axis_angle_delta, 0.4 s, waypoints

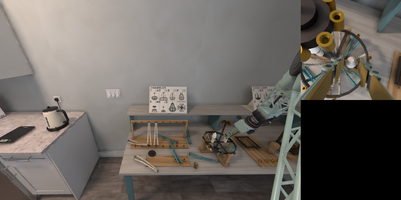R 761 -518 201, 42 9 -90, 24 -97 1, 42. Base. Camera 72 208 881, 91 -1 -42, -1 -100 0

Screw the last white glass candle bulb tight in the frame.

position: 0.3 -0.4 0.0; rotation: 0.01 0.00 1.00 43.0
base: 0.0 0.0 0.0
